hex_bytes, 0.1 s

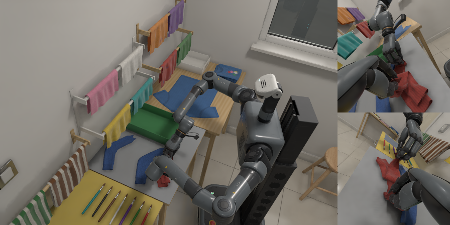R 101 1317 1023, -12 99 -12, -68 -17 -71, 0, tips 17 45 121, 24 57 125, 6 57 124, -13 52 121. L 42 1261 885, 2 99 17, -14 17 -97, 0, tips 18 -45 120, 25 -61 125, 6 -60 125, -13 -53 121. Base. Camera 1346, 5 68 73, 100 -7 0

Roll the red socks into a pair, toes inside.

800800800800800800FFF8008008007FF7EE7F88007EC8028027EF801800800800800800800FFF800800800800800800800800800800800800800800800
